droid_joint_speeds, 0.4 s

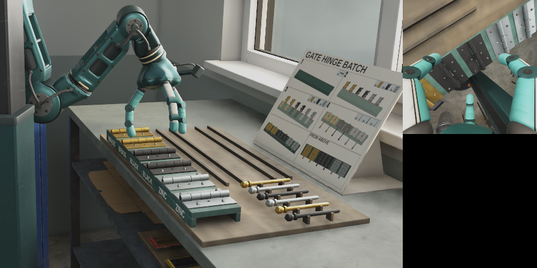R joints 86 10 131 15 -109 131, 89 -357 119, -30 -15 -94, -81 56 17, 122, tips 0 -69 152, 59 34 152, -61 35 152. Torso joints 725. Base. Camera -1248 -491 476, 96 3 -26, 5 -100 5

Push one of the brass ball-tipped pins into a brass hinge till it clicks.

[0.03, 0.00, 0.01, 0.02, -0.01, -0.01, 0.18, 0.000, 0.000, 0.000, 0.000, 0.000, 0.000, 0.000, 0.000, 0.000, 0.000, -0.096, -0.002, 0.123]
